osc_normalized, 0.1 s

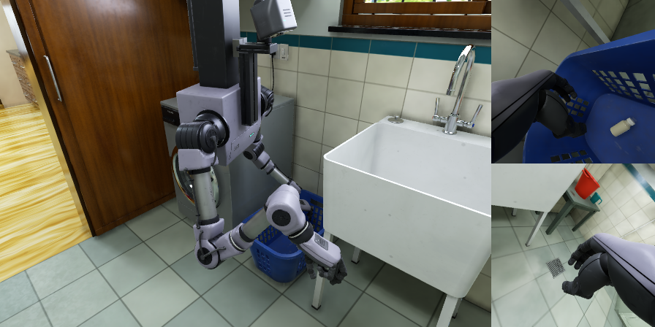R 462 -310 737, 5 -9 -99, 98 22 3, 34, tips 15 22 124, 23 71 126, 5 71 125, -11 40 66, -27 37 60. L 190 480 272, -11 27 -96, -73 -68 -11, 54, tips 15 -12 125, 24 -81 125, 5 -81 125, -11 -40 66, -27 -38 60. Base. Camera 552 -897 1384, -41 78 -48, 89 45 -3

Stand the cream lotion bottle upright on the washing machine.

[-0.001, 0.000, -0.052, 0.000, 0.000, 0.000, 0.30, 0.000, 0.000, 0.000, 0.000, 0.000, 0.000, 0.000, 0.000, 0.000, 0.000, 0.000, 0.000, 0.000, 0.000, 0.000, 0.002, -0.002, -0.050, 0.000, 0.000, 0.000, -0.13, 0.000, 0.000, 0.000, 0.000, 0.000, 0.000, 0.000, 0.000, 0.000, 0.000, 0.000, 0.000, 0.000, 0.000, 0.000, 0.000, 0.000, 0.000]
